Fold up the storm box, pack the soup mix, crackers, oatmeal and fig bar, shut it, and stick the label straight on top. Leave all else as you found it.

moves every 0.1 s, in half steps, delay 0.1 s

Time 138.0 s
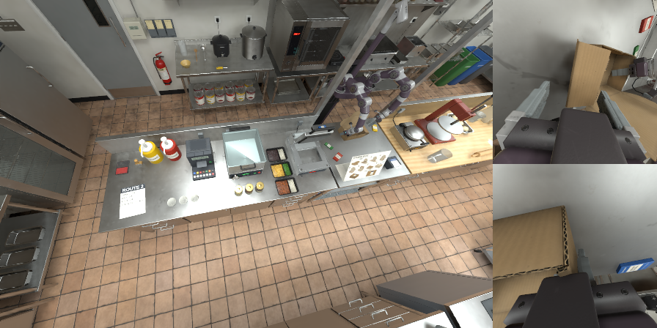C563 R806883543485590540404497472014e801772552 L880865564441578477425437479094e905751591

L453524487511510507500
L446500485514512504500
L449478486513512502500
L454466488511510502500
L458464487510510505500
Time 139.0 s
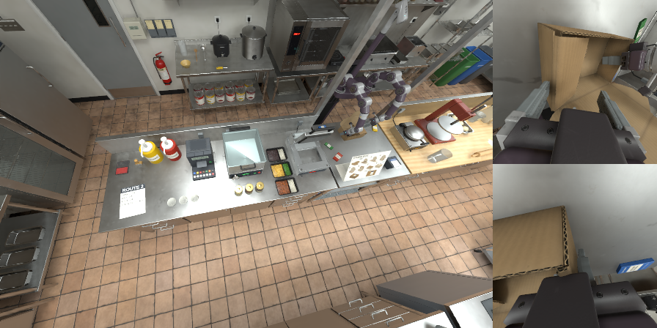C563 R806883543485590540404497472014e801772552 L858861558434575503426436479094e889753578

hold
hold
hold
L499500498500500500484
hold
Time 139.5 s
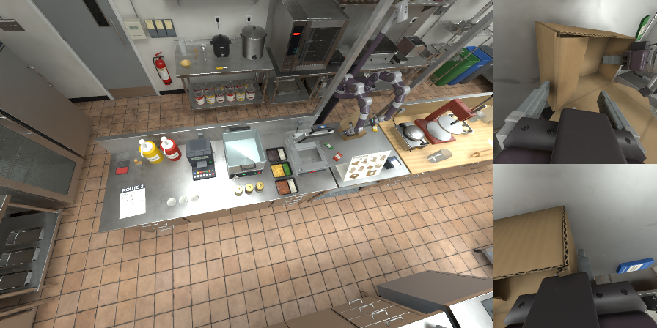C563 R806883543485590540404497472014e801772552 L858862558434575505426436479093e888754577

hold
hold
L495498498500502500500
L495504498504504492500
L494510496509504482489
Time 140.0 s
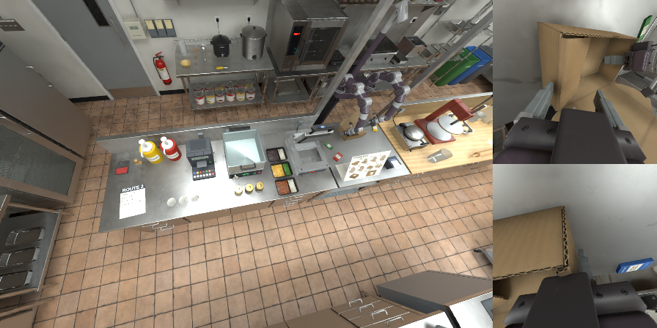C563 R806883542485590541404497472014e801772552 L858863558435576506425437479079e888754577

L494512496512504479500
L492514496512506481487
L490522497512506485500
L485530494511506488500
L485538494509504489500
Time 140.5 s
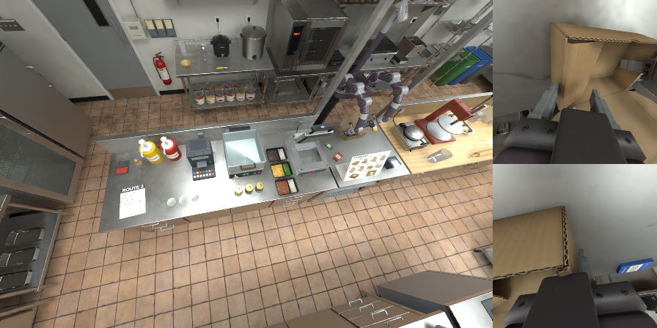C563 R806883542485590540404497472014e801772552 L859866558451585519414456476063e882753574

L486538496510502486496
L489540499509502484500
L491536499508502487491
L494532502510502486500
L494530502510502486490
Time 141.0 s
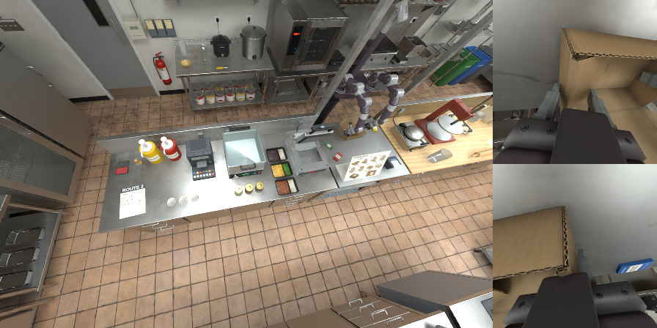C563 R806883542485590540404497472014e801772552 L860874558468590528407475474054e875758570

L499526503511502483488
L499524503512502485490
L502524506513502487487
L503526509513500489490
L507522514513500489491
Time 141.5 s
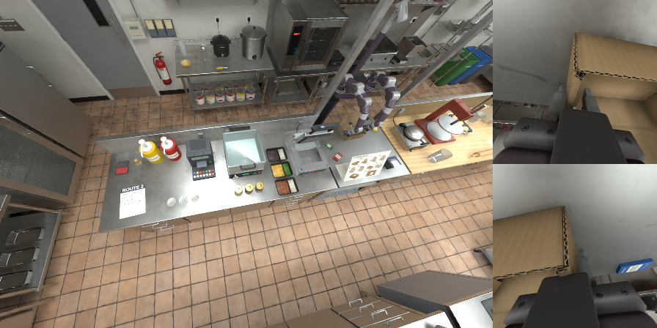C563 R806883542485590540404497472014e801772552 L862878558484591539404495474031e869764568

L513516514513500489490
L513512514512502492500
L513506513508500493504
L507502508505492490500
L504502505506484487500
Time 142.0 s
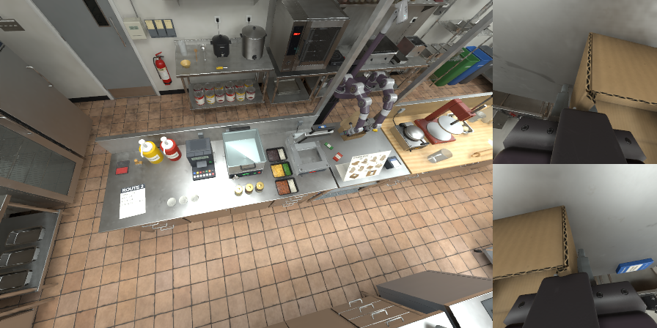C563 R806883542485590540404497472014e801772552 L865881561492588547404506473025e868770567

L499502503507478485500
L499500503507478483503
L501502502504476482500
L501504502504476482500
L501504502506474481500
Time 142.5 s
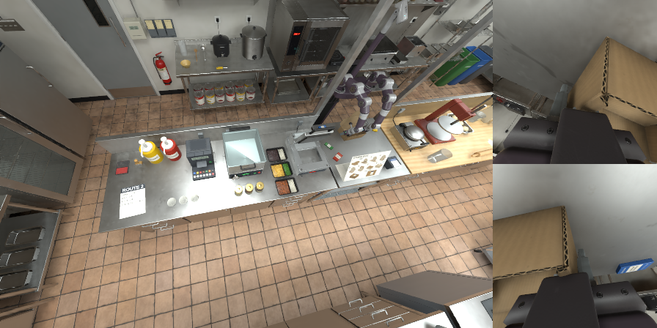C563 R806883542485590540404497472014e801772552 L864881561496587549413521456028e866771567

L501504502506474481500
L499510503504482488500
L499514503
L497520503
L497526503
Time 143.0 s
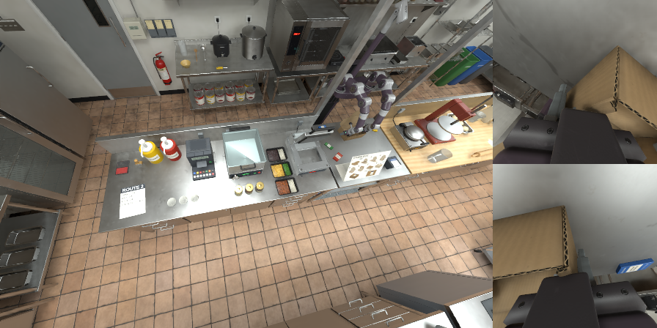C563 R806883542485590540404497472014e801772552 L865881561499586550421530447032e865772567

L495530504504494501508
L496532506
L496532506
L494530508
L495530510
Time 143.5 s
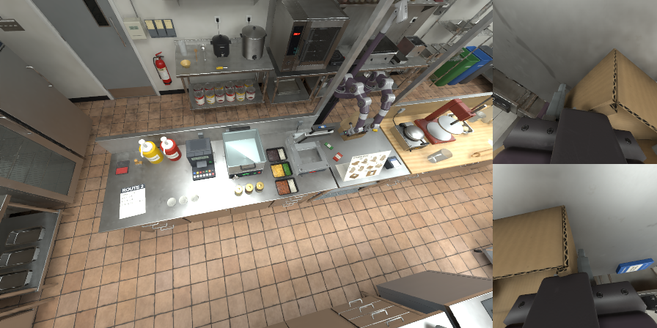C563 R806883542486590540404497472014e801773552 L865882560500589546421528445035e865772567

L495530510
R501502496500500500500 L501502496500500500500
hold
L499502496
hold
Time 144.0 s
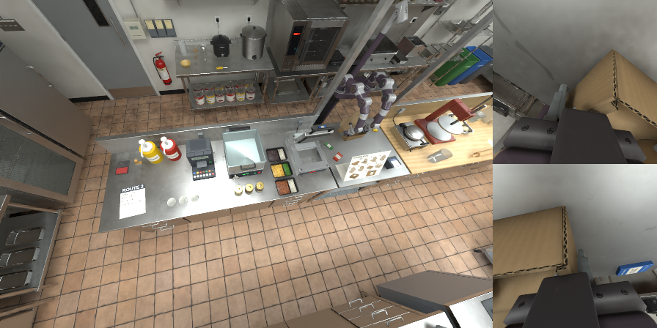C563 R806883541487591539404499472014e800772552 L865882559500590543421526445032e864770567

hold
L499504503506498500505
hold
hold
L497504503504496501505
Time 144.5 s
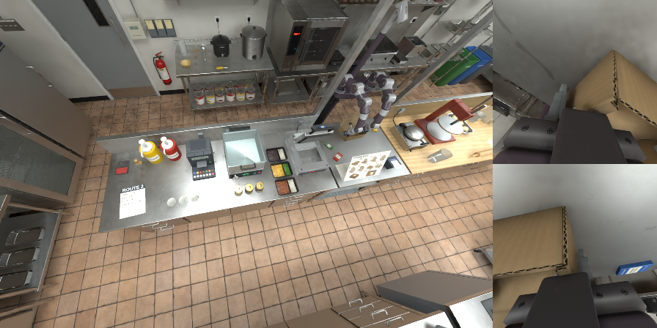C563 R806883541487591540404499472013e800772552 L865882559500590544421527445031e865770567

hold
hold
L496506501506496498505
hold
hold
L497508503508496499500
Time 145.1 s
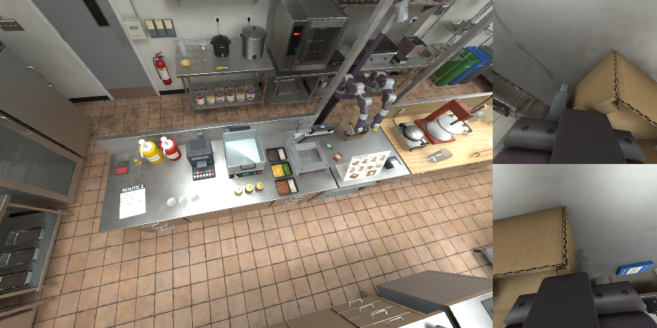C563 R806883541487591539404499472013e800772552 L865882559500590543420526446029e865770567

L496510506510494499500
L496514506513494500500
L494518508515492499500
L494522508516492499500
R499502504 L495526510517492500505
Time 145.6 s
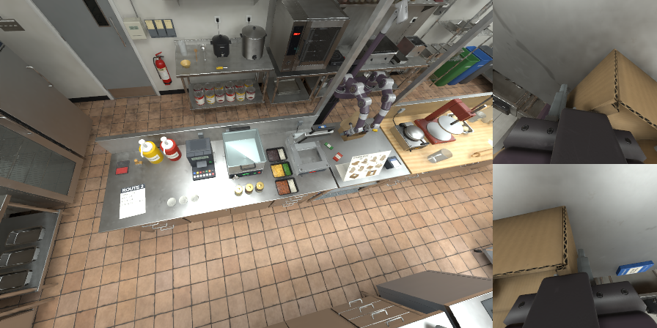C563 R806883541487591539404499472013e800772552 L865882559500589545421528446030e865771567

L495528510517492500505
L496528512517492500505
R501502496500500500500 L501502496500500500500
L501500496500500500505
L499500498506500498505
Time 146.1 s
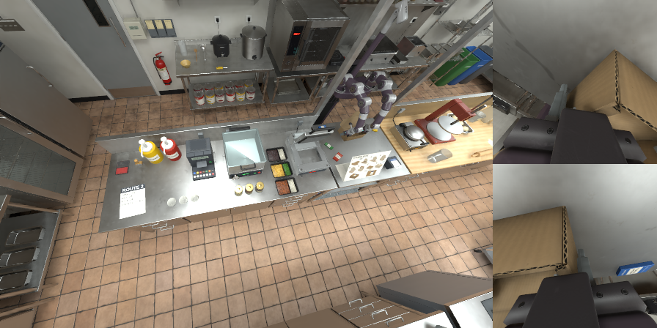C563 R806883541488591539404499472013e800772552 L865882559499590544421526445029e865770566

hold
hold
R498500507499512509510
R496498508498524518506
R495498510497530522500 L498502507
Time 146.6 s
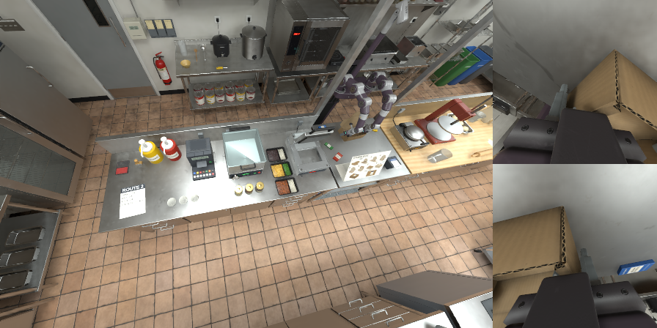C563 R806883540487591539403495477023e800772552 L865883558499589545421527445029e865770566

R495498510499532522504
R495496510499532522500
R496498508498530520505
R495498510498530520500
R494500508498528520500
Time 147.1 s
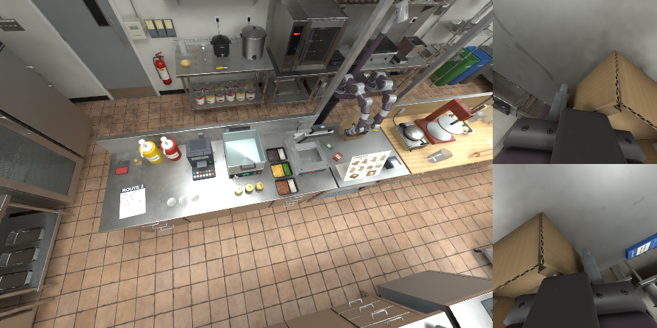C563 R806882541481590540403478503031e802772553 L865883558500590545420527446029e865770566

R496502508500520513500
hold
R498502507501504504490
R498502507501502504490
R498502507503502503496
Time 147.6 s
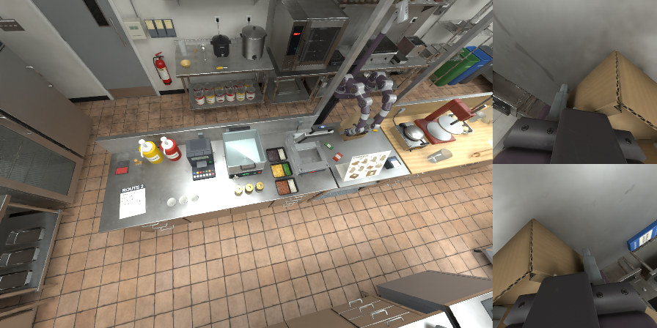C563 R805882541480589541405472514031e803773553 L865883558500590544420527446029e865770566

hold
R498504507502500506496
R498506505
R498510505
R498514505
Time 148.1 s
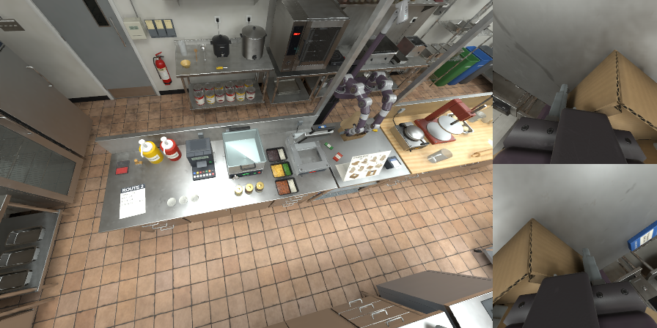C563 R805882542480589541405472515031e802773553 L865883558500590544420527446029e865770566

R498520505
R498524505
R498524507
R498524507
R497524510
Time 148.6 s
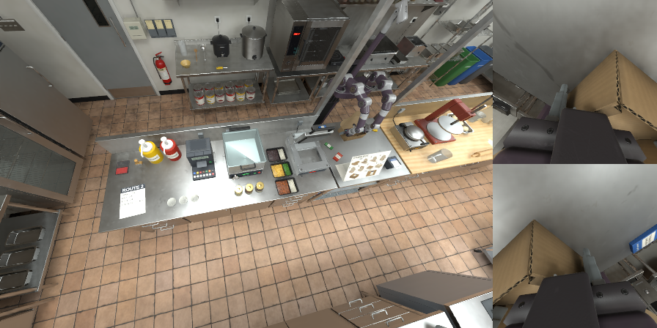C563 R805883541481590539405473515031e802773553 L865883558499590544420527446029e865771566

R497524510
hold
hold
L499502504505498496515
hold
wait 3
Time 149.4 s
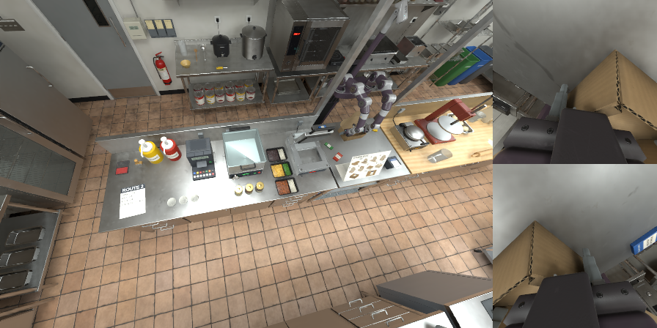C563 R805884541481591538405474515031e802773553 L865883558499590544420526446029e865771566

hold
hold
hold
L499500503503504503500
L498496501501510510500
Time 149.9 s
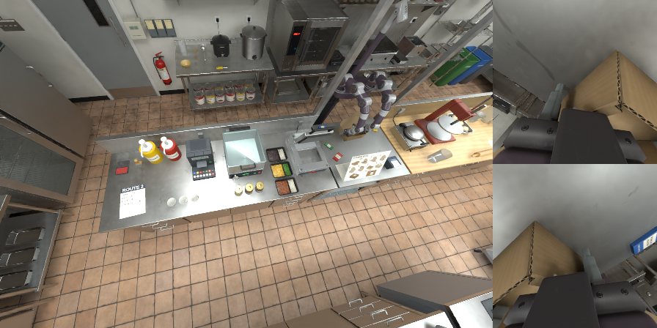C563 R805884541481591538405474515031e802773553 L865882559500589545421528445044e865771566

L499492498497518516503
L500486494494524519500
L500486494495520516500
L500492494
hold
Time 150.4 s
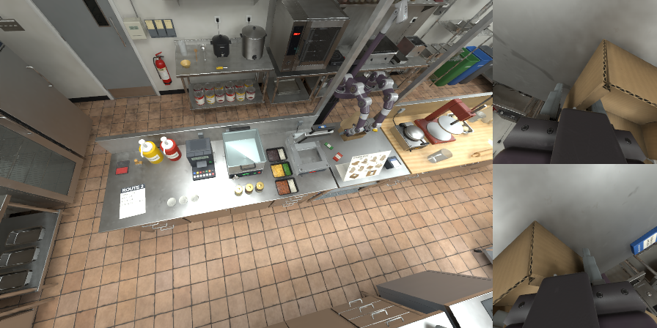C563 R805884541481591537405474515031e802773553 L865880558494590542411515457047e867767566

hold
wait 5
L504502499
hold
hold
hold
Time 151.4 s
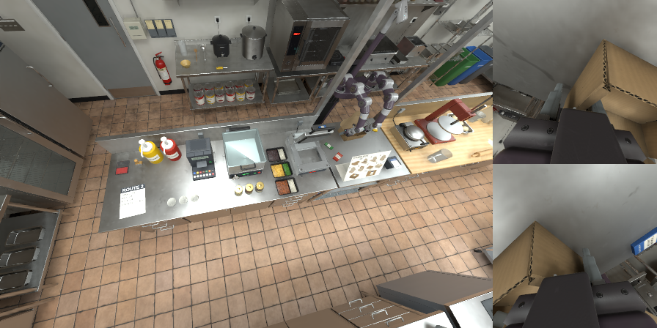C563 R805884541481591537405474515031e802773553 L865880558494590542411515457047e867767566

L504488488496512506500
L507476478490522514500
L509464471487526517500
L509458471486524515497
L510446469481516507497
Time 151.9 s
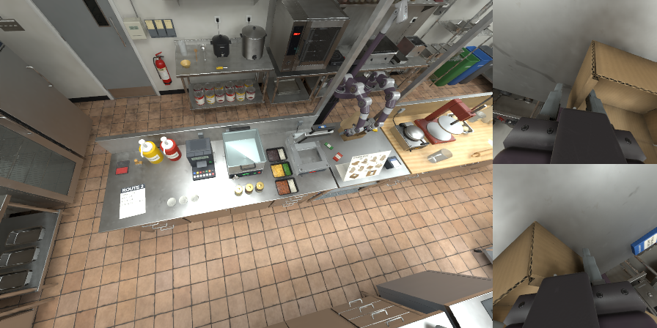C563 R805884541482591537405474516031e802773553 L866875555492592538406505467047e869762566

L513436470478506497500
L512434473475500494504
L509446478477504495506
L505468484484528497500
L501488491491554499490
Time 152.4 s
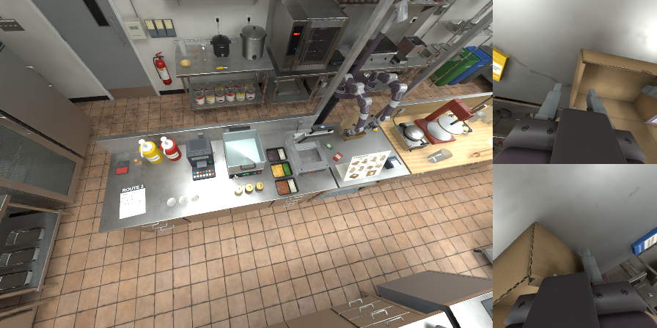C563 R805884541482591537405474516031e802773553 L869860548495598519403500475050e869744571

L498498494494570500500
L496500495494572500482
L496500495494572500500
L496500495494572500490
L495506498497572499500
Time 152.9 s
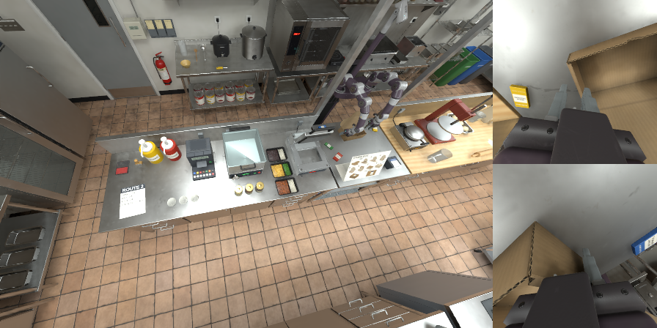C563 R805884541482591537405474516031e802773553 L868858547503599511405499532031e866740572

L494510502501572497493
L494512502501572497500
L492514503501572497495
L494514502502572495500
L494512502502566495493
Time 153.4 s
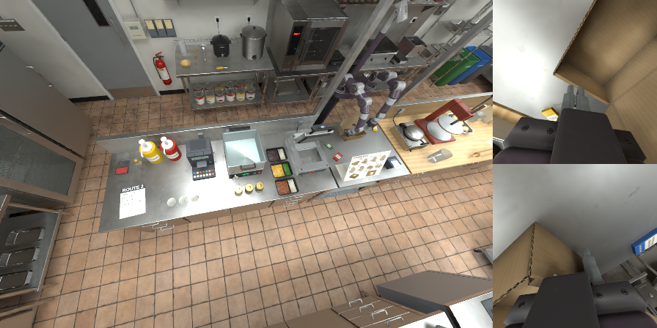C563 R805884541482591537405475516031e802773553 L866861547510599506445500583007e862741572

L498506501501542497500
hold
hold
hold
L501520497
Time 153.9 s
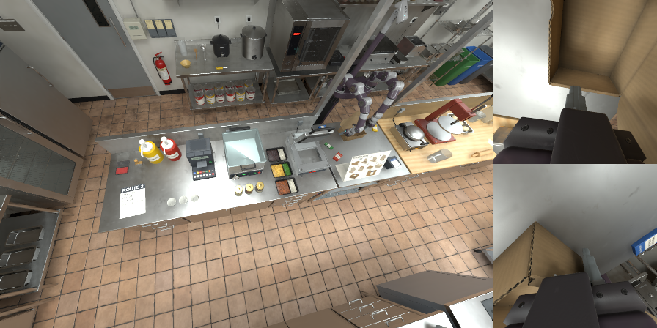C563 R805884541482591537405475516031e802773553 L866862548514599504474500597000e859741572

L501536497
L501538497
R496518512 L501526497
R497512510510498505500 L499520498
R498504507507494502516 L502524499
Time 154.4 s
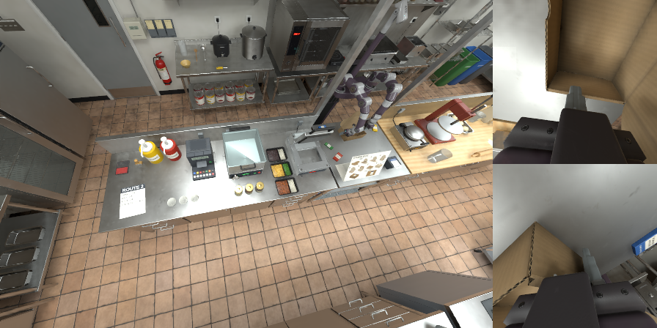C563 R805884541482591537405475516031e802773553 L866867548514599504474500596000e859746571

R498498507508488497500
R498490507511482494500
R501482504511470488500 L502516499
R506476498507460483500 L502510499
R508470491504462482500
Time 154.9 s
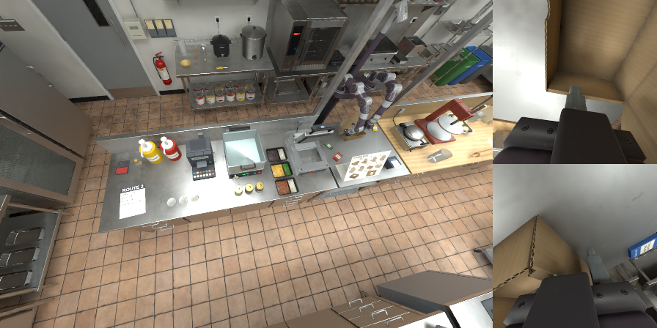C563 R805882541484591538402481503047e801771553 L865868548514599504473500596000e859746571

R506466487502470482500
R505462484500474481500 L502510499
R504458482496478482500
R505446477489486487500
R505436473480494492500
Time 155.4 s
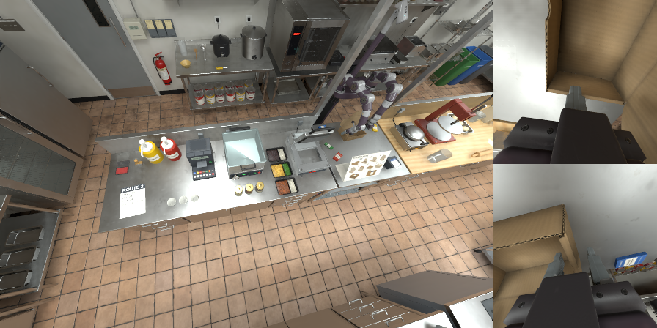C563 R806873538490593535403498476047e800761553 L866868548514599504473499596000e859746571

R506436475477500493500
R505444479477496493503
R504466486484472495500
R502486495490444497496
R504498499495430498500
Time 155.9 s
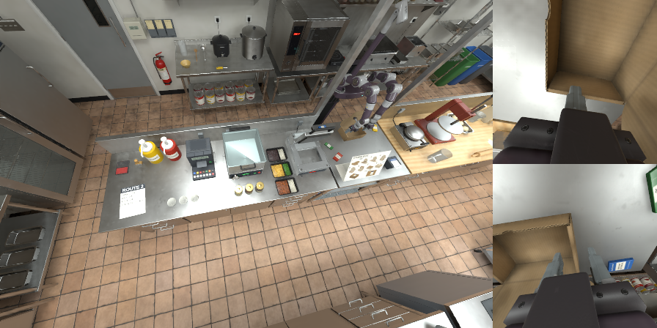C563 R807859532494599516406500466050e798743557 L866868548514599504473500596000e859746571

R506498500494428496496
R506500500494430496500
R506500500495430498496
R506502504498428501500
R506506506501428502496
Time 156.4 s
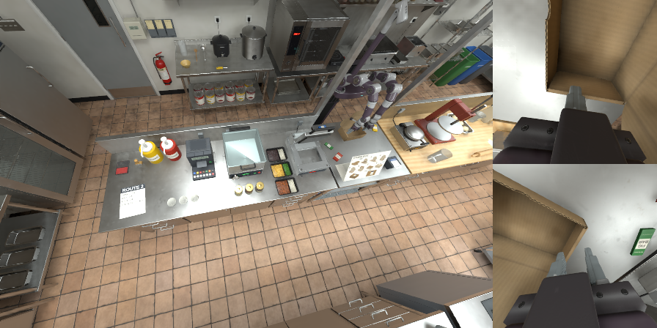C563 R809859532491599506445500416039e801741559 L866868548514599504473500596000e859746571

R505510509501428504500
R503512509499428504496
R505512509499428504500
R506510504499434504496
R503508503501458502500
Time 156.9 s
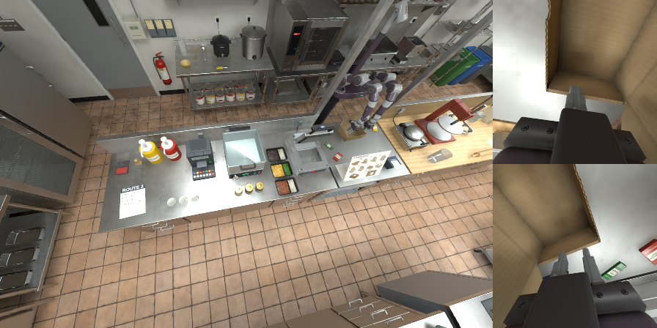C563 R810861533487599499508500400031e804742561 L866868548514599504473500596000e859746571

R501504502500484500496
hold
R500500500500502500496
hold
R501500502501500502496
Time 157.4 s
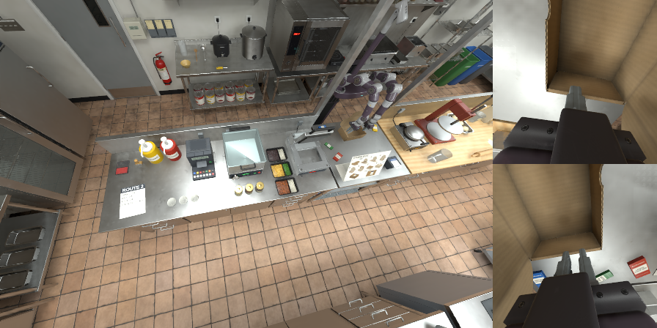C563 R810863534486599497527500404019e805742562 L866868548514599504473500596000e859746571

R501500502
R500500500500500500496
hold
R500500500500500500497
hold
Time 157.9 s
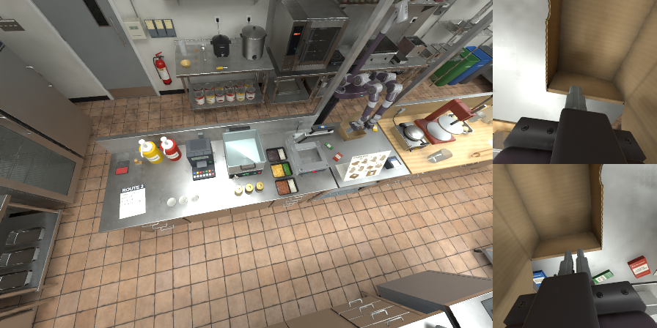C563 R810863534486599497527501404011e805742562 L866868548514599504473500596000e859746571

R503500501500500500497
hold
R503500501
hold
hold
hold
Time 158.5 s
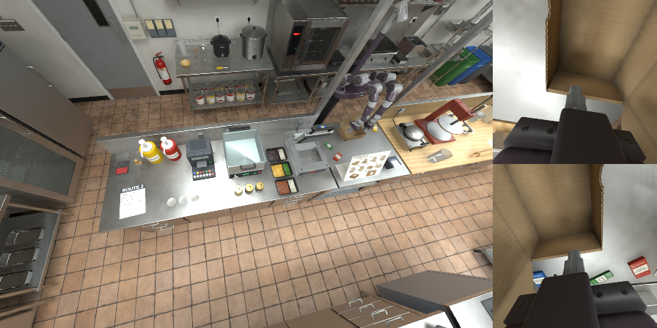C563 R810863534486599497527501404000e805742562 L866868548514599504473500596000e859746571

R499516498
R501532496497500499500 L502512499
R501534496 L502514499
R499524498 L502516499
R499518498 L502518499
